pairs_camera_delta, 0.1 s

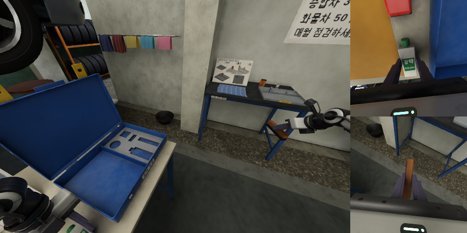R 588 65 667, 0 23 97, 100 -1 0, 21. L -295 383 367, 24 84 49, 38 -55 75, 45. Base. Camera 559, 0 -80 -59

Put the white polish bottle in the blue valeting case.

R: position x=-30 y=-1 z=-2 rotation rx=-1.0 ry=-2.2 rz=-2.2 grip=-21 | L: position x=+0 y=-23 z=-15 rotation rx=+0.1 ry=+0.0 rz=-0.1 grip=-10 | base forward=+0 left=+0 turn_left=+0.0
